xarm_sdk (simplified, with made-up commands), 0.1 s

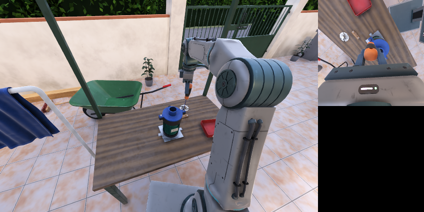R 569 66 379, 0 -7 -100, -99 15 -1, 32. Base. Head 7 42. Camera 6 160 750, 73 9 -67, 12 -99 0
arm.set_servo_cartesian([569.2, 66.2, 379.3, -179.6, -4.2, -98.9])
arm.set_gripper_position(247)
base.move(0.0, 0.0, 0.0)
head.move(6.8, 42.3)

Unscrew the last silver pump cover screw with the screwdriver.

arm.set_servo_cartesian([566.9, 65.5, 377.2, -180.1, -4.7, -66.9])
arm.set_gripper_position(172)
head.move(6.7, 42.3)
